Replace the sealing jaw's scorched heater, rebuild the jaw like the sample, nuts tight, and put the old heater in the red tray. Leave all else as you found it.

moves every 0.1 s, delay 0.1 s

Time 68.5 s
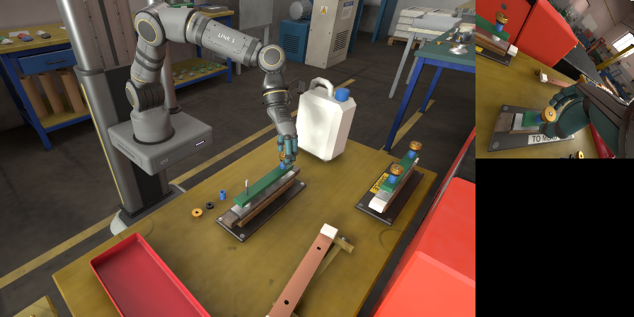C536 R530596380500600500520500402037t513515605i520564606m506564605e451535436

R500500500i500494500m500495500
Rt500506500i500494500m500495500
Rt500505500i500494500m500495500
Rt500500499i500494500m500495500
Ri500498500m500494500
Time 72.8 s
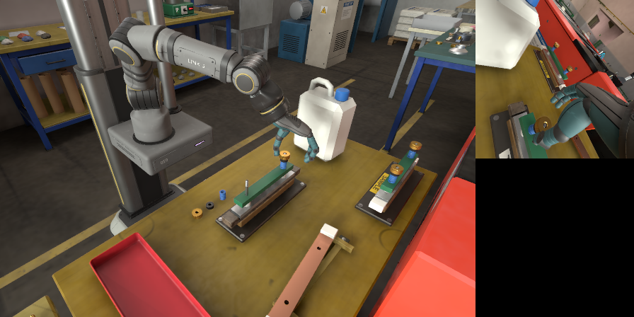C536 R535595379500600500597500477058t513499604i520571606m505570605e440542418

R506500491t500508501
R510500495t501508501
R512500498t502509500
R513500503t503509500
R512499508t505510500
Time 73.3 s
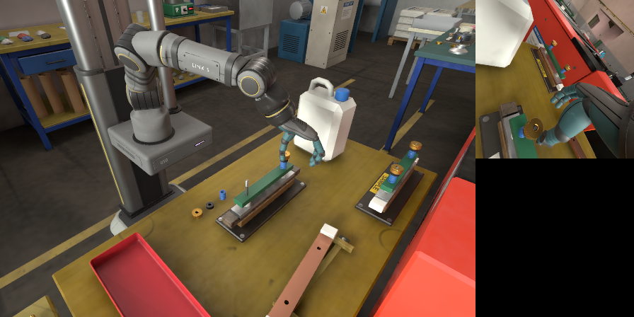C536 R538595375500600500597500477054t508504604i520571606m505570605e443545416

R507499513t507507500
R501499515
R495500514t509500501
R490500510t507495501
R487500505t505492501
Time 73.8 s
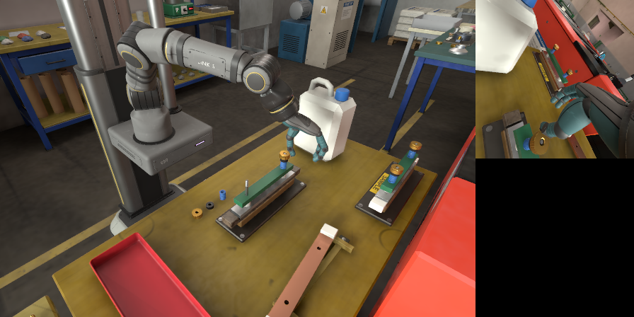C536 R540595380500600500597500477040t515518604i520571606m505570605e444544417

R486500500t502489501
R488500495t498488501
R490501491t495490500
R494501488t493492500
R497501486
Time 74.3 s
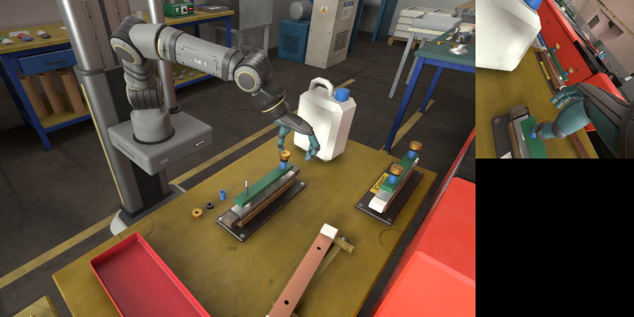C536 R536595380500600500597500476052t521505605i520571606m505570605e440541419

R503500487t491500500
R507500490t491504500
R510500494t492507500
R512500498t496509500
R513499503t499509500
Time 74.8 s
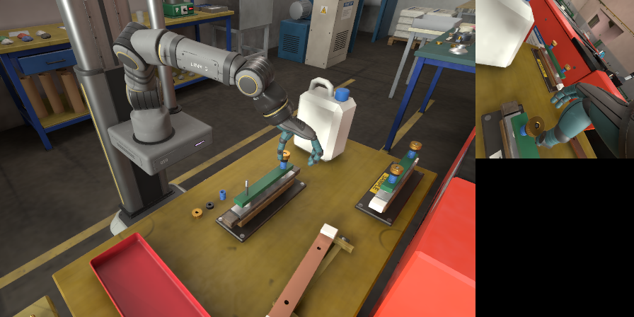C536 R537595376500600500597500477056t508501604i520571606m505570605e442544416

R511499507t503509500
R506499511t505508500
R501500514t507505500
R495500513t509501501e491493504
R491500511t509496501
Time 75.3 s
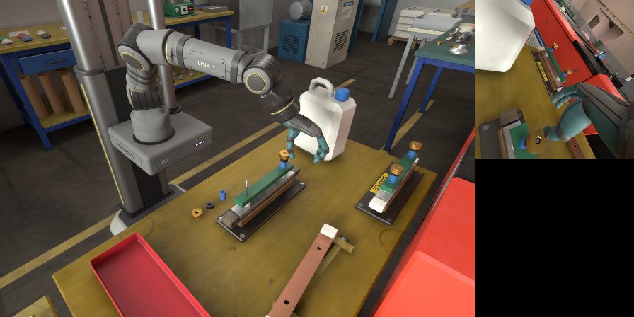C536 R540595378500600500597500477042t506515603i520571606m505570605e444544417

R487501505t508492502
R486501501t505488501
R486501495t501485501
R488501491t496485501
R493501487t494488500
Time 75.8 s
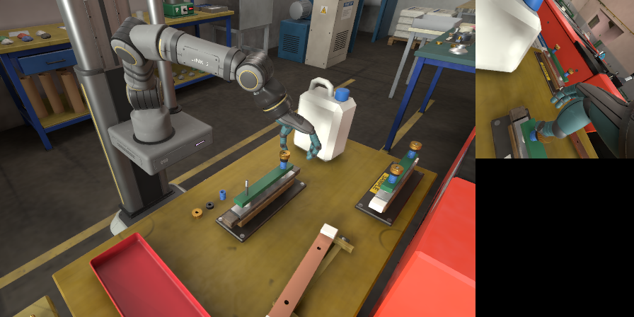C536 R536595381500600500597500477047t522511604i520571606m505570605e440542418

R497501486
R503500487t492498500
R507500490t491503500
R510500494t492506500
R512500498t495508500
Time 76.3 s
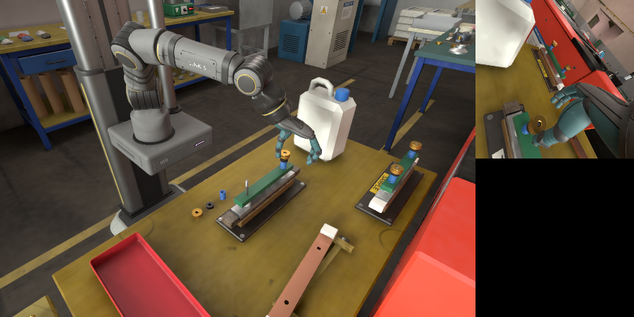C536 R536595376500600500597500476059t512499604i520571606m505570605e441544416

R512500503t499509500
R511499507t502509501
R507499512t505509501
R501500514t508507501
R495500514t510503501
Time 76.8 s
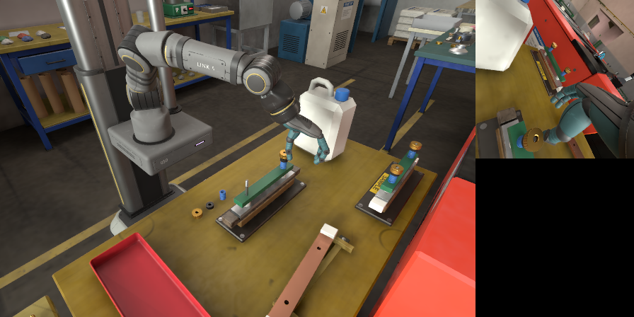C536 R540595377500600500597500477046t504511604i520571606m505570605e444545416

R490500511t512498501
R487501506t510492501
R486501501t506488501
R487501495t502485501
R489501491t497485500
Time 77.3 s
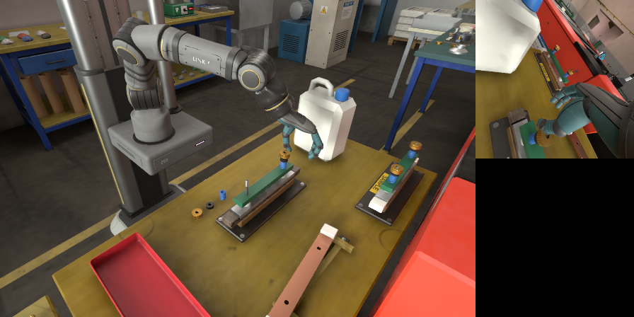C536 R537595381500600500597500477041t521516604i520571606m505570605e441542418

R492500487t495487500
R497500486
R502500487t493498500
R507501491t491502500
R510500495t491505500
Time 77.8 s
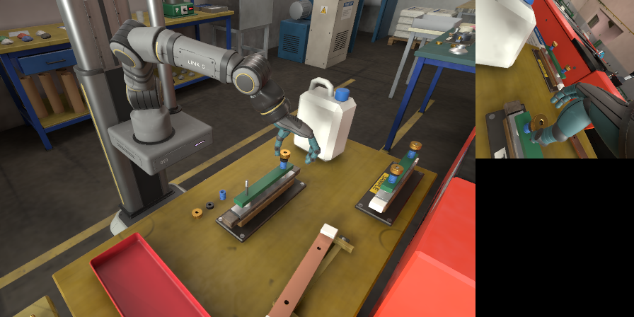C536 R535595377500600500597500476059t517499604i520571606m505570605e440543417

R513500498t494507500
R512500503t498508500
R511499507t502508500
R507499507t505507500
R504500505t507504501
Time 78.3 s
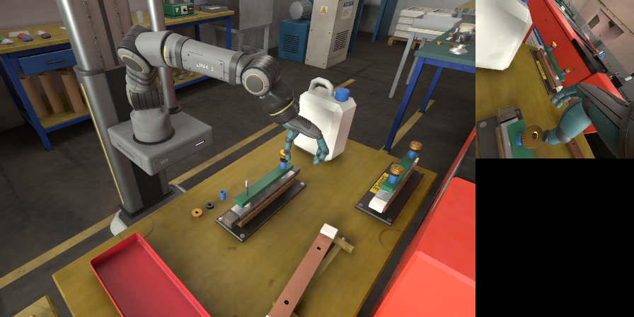C536 R540595377500600500597500477048t506509604i520571606m505570605e444545416

Rt507500501
Rt506498501
Rt505496501
Rt504494500
Rt503493500
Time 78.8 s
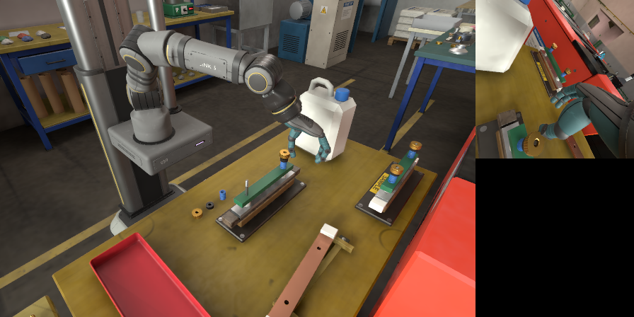C536 R541595378500600500597500477044t513514604i520571606m505570605e445545416

R497500503t502492500
R496500507t501491500
R493500509t501490500
R489500509t500488500
R487501505t498487500
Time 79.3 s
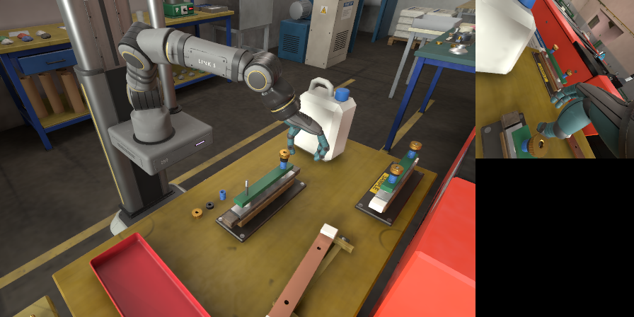C536 R541594380500600500597500477044t517514604i520571606m505570605e444544417

R485501500t495487500
R487501496t492491499
R489499492t492497499
R487500494t494502500
R480500499t496504500
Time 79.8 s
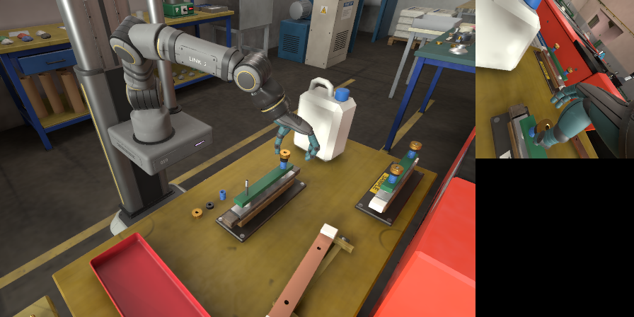C536 R535595380500600500597500476058t512500604i520571606m505570605e440541419

R480501503t500506501
R486500503t502506501
hold
Rt502503500
hold
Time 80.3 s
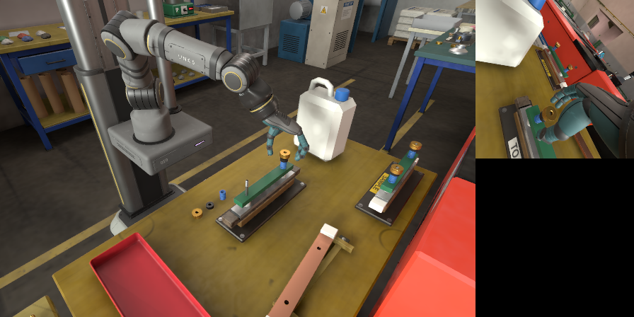C536 R530595380500600500597500477051t512507605i520571606m505570605e435539420

hold
Rt500502500i500497500m500496500
Rt500504500i500495500m500495500
Rt500505500m500495500
Ri500495500m500495500
Rt500504500i500495500m500495500
Rt500504500i500494500m500495500
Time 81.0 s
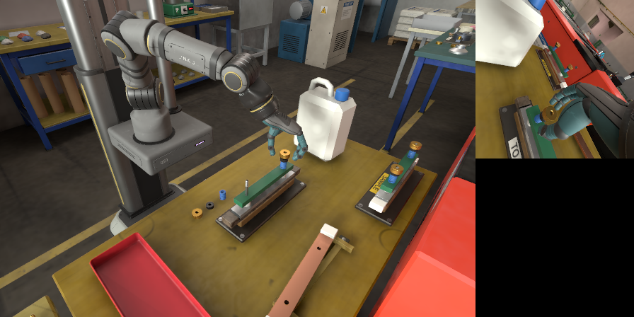C536 R530595380500600500597500477040t513512605i520565606m505564606e435539420

Rt500504500i500494500m500495500
Rt500505500i500494500m500495500
Rt500505500i500494500m501495500
Rt500505500i500494500m501495500
Rt500505500i500494500m500494500
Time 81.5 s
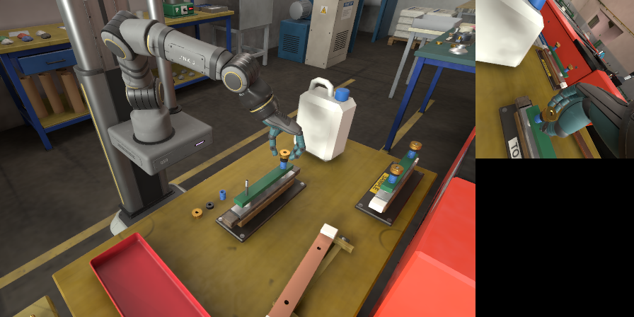C536 R530595380500600500597500477025t513518605i520557606m505557606e435539420

Rt500505500i500499500m500494500
Rt500505499m500499499
Rt500502500i499496499m500498499
Rt500508498i499491498m500495498
Rt501513497i498488497m499491497
R499500499500498500500t501516495i498488496m499490496
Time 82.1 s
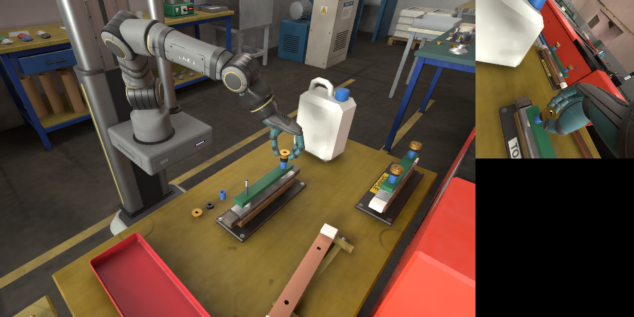C536 R530595380500600500597500477019t513522605i521555606m506554606e435539420

R499500499500492500500
R499498499500484500500
R499497499500479500500e497518479
R499493499500478500500
R499487499500484500500
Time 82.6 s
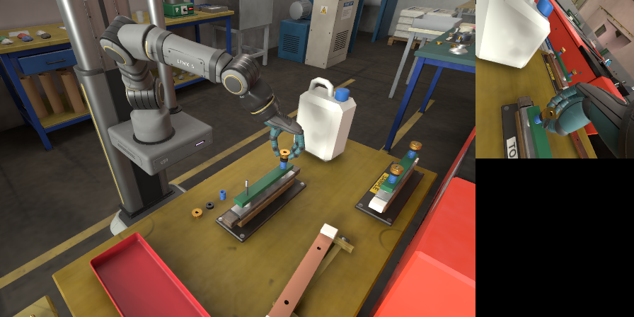C536 R530595380500600500600500491017t513523604i521553606m505553605e435542417

R499482502500493500500
R499485511500504500500
R498493521500512500500
R498505531500518500500
R497515536500522500500
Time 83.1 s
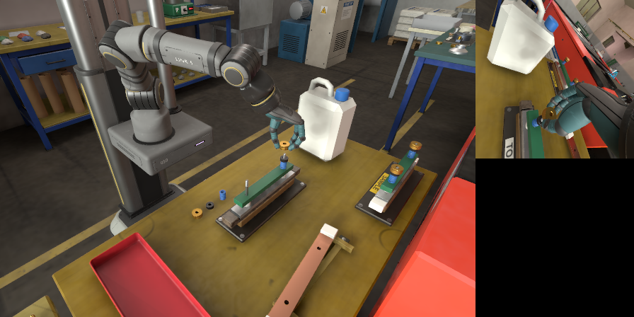C536 R530590383500600500600500498017t513522604i521553605m505552605e434542417

R497523537500523500500
R497527536500524500500
R497529534500524500500
R497531532500524500500
R497533528500524500500
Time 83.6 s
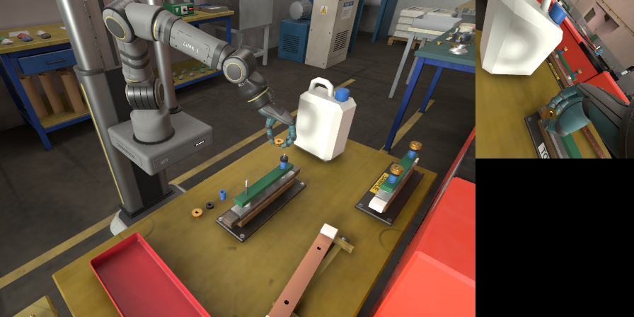C536 R529599398499600500594500466017t513522604i521553605m505552605e434531434

R498535525500524499500
R498538519500523499500
R499539514500521499500
R500535508501515500500
R500528504
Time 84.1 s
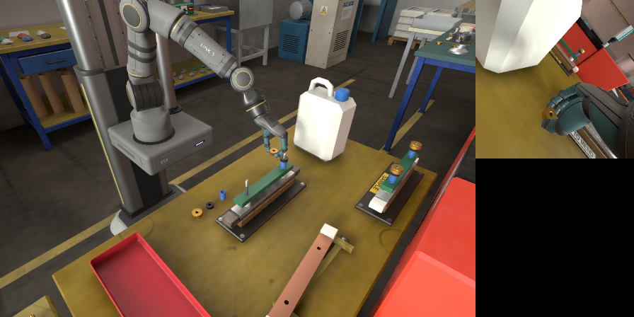C536 R528614408500600500577500437017t513522604i521553605m505552605e441529444

R500518501
R500510500
hold
R500501499t501516495i498491497m500493497
hold
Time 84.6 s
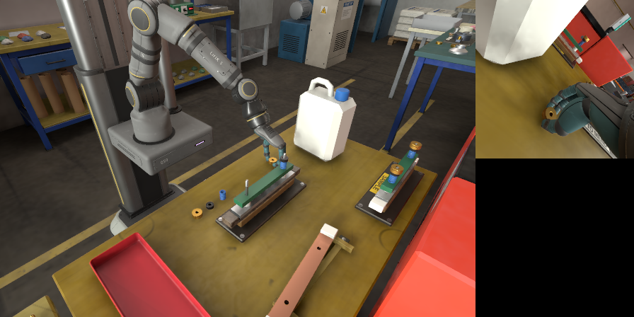C536 R528622409500600500573500431017t513522604i520553605m505552605e445530443

hold
Rt500512497i499494498m500495498
R499500499t500503500i500498500m500499500
Rt500499500i500501500m500501500
Rt500499500i500502500m500502500
Rt500499500i500502500m500502500
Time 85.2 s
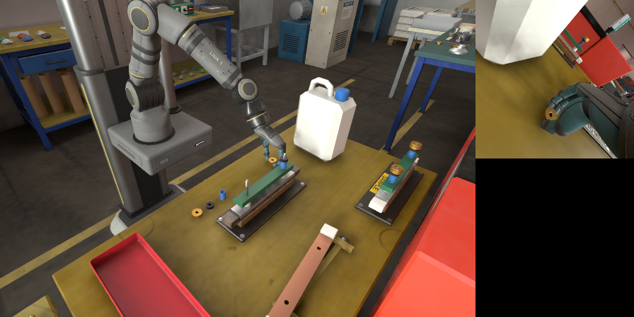C536 R528622409500600500573500431019t512521605i521553605m505553605e445530443

Rt500498500i500503500m500503500
R500499499t500494500i500508500m500509500
R500497499t501492500i500510500m500511500
R500486499i499510500m500507500
R500472498t500499500i499503500
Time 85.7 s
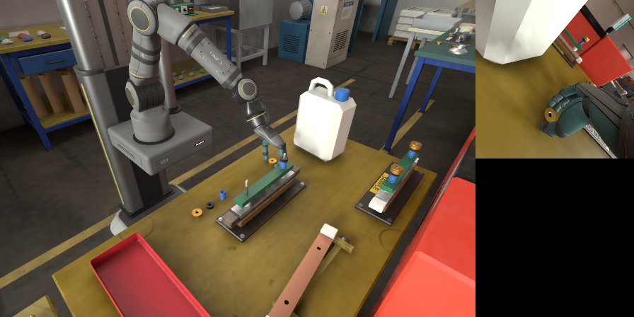C536 R528622409500600500573501431028t512517605i521559605m505559605e445530443

R500455494t500502500
R501443489i500498500
R501438481500500500500
R502439473
R503444463
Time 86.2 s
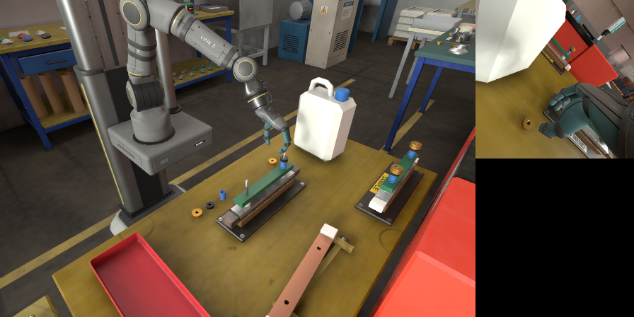C536 R528604406500600500573500431035t513515605i520563605m505564605e439527447

R503452454
R503469448e505509471
R503487447
R502511457
R502529471
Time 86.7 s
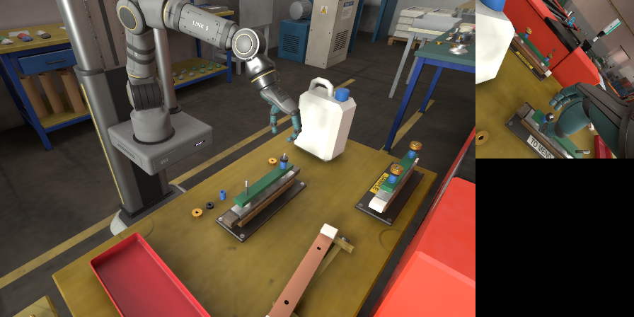C536 R529587388499600500573501431035t513515605i520563605m505564605e439530439

R501534485
R500528494
R500516498
hold
hold
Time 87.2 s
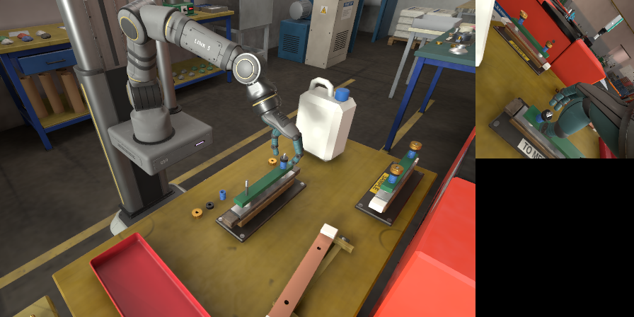C536 R530597380500600500573500431035t513515605i520563605m505564605e442533433

hold
hold
Rt500505500i500495500m500495500
hold
Rt500505500i500495500m500495500
Rt500505500i500495500m500495500
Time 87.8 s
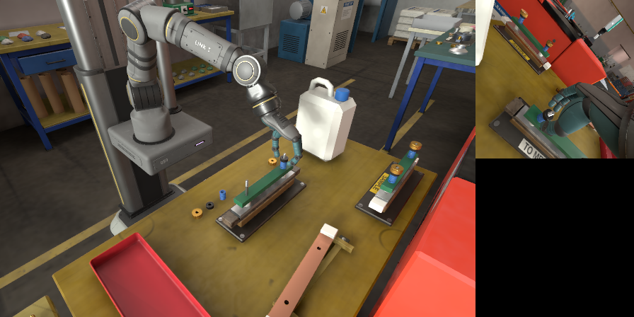C536 R530598380500600500573500431029t513518605i520560605m505560605e442533433

Rt500505500i500495500m500495500
Rt500505500i500495500m500495500
Rt500505500i500495500m500495500
Rt500505500i500495500m500495500
Rt500500499i500499500m500495500
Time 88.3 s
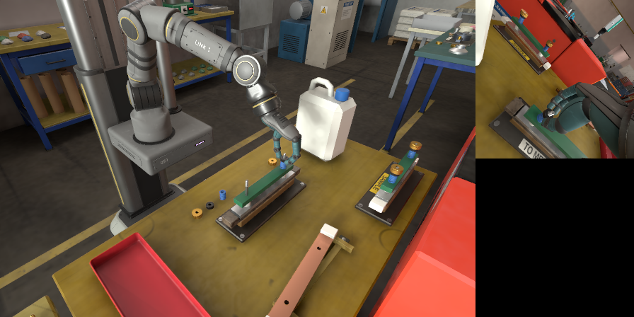C536 R530598380500600500573500431016t513524605i520553606m505552605e442533433

Rm500495500
Rt500506498i499496499m500499499
Rt501513497i499493498m500498498
Rt501516496i499493498m500497497
Ri499493498m500495498
